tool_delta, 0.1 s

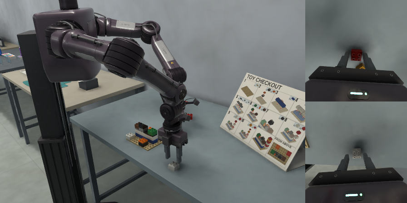R 41 609 913, 0 100 0, 75 0 -66, 44. L 89 639 1190, 0 100 1, 0 1 -100, 44. Base. Camera 658, -3 37 93, 100 7 0

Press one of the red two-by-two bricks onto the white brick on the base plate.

L500500500500500500460 B500500500
